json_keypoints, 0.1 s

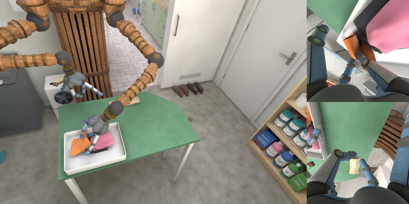R 427 -77 1026, 0 17 -98, -84 54 10, 19, tips 0 -19 179, 146 0 157, 0 19 178, -146 0 157. L 715 -98 934, -1 -71 -71, 1 71 -71, 0, tips 0 4 181, 115 0 177, 0 -15 183, -115 0 177. Base. Camera 1384 2 1860, -64 31 -70, 35 93 9
{"right": {"points": [427.0, -97.6, 1144.4, 442.7, -87.2, 1024.3, 410.5, -66.5, 1028.0], "thumb": [0.0, -18.9, 179.0], "index": [146.4, 0.0, 157.3], "middle": [0.2, 19.2, 178.4], "ring": [-146.0, 0.1, 157.3]}, "left": {"points": [715.4, -12.9, 1018.9, 714.9, -90.5, 926.8, 714.7, -104.7, 940.9], "thumb": [0.0, 4.1, 181.0], "index": [115.4, 0.2, 177.0], "middle": [0.3, -14.5, 183.1], "ring": [-115.2, 0.1, 177.3]}, "base": [0.0, 0.0, 0.000]}

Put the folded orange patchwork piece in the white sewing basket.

{"right": {"points": [427.0, -97.6, 1144.3, 442.8, -87.4, 1024.3, 410.5, -66.7, 1028.0], "thumb": [0.0, -19.0, 179.3], "index": [146.1, 0.0, 157.5], "middle": [0.2, 19.5, 178.9], "ring": [-146.1, 0.1, 157.3]}, "left": {"points": [715.3, -4.3, 1012.3, 714.9, -80.0, 918.7, 714.8, -94.5, 932.5], "thumb": [0.0, -16.1, 169.9], "index": [116.0, 0.2, 176.4], "middle": [-0.1, 17.4, 162.6], "ring": [-115.3, 0.0, 177.2]}}
